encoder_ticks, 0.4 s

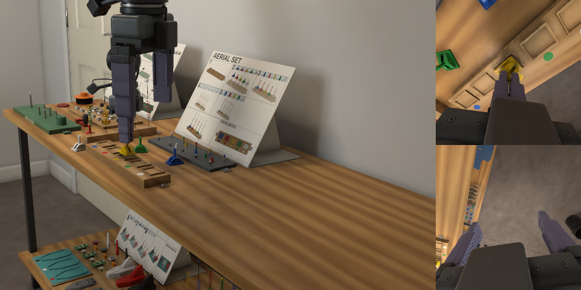R joints 16 0 -3 86 2 -101 1, 522 -226 1100, 0 0 -100, 0 -100 0, 94. L joints 19 54 -97 92 -16 -36 111, 143 306 859, 0 0 -100, 12 -99 0, 7. Torso joints 742. Base. Camera 928 -904 1268, -38 88 -29, 92 40 2
2229,2043,2014,3022,2074,893,2057,94,2264,2657,942,3093,1863,1638,3309,7,742,0,0,2048

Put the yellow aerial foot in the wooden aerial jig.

2228,2044,2014,3022,2074,893,2057,94,2262,2646,940,3074,1868,1645,3300,0,742,0,0,2048
